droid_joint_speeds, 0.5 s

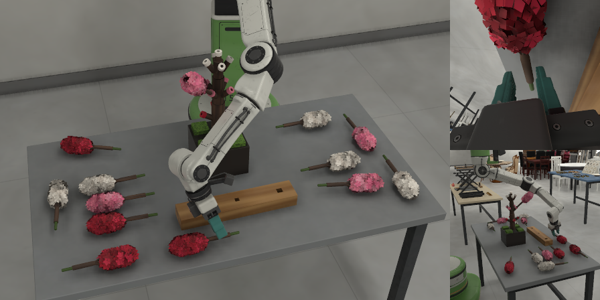R joints -12 73 118 53 -65 -68 11, 898 -76 753, 22 39 -89, -90 -28 -34, 32. Torso joints 478. Base. Camera 2071 -90 2005, -77 2 -63, 2 100 1

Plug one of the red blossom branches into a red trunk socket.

[0.04, -0.10, -0.02, -0.17, 0.03, 0.07, 0.07, 0.93, 0.000, 0.000, 0.000, 0.000]
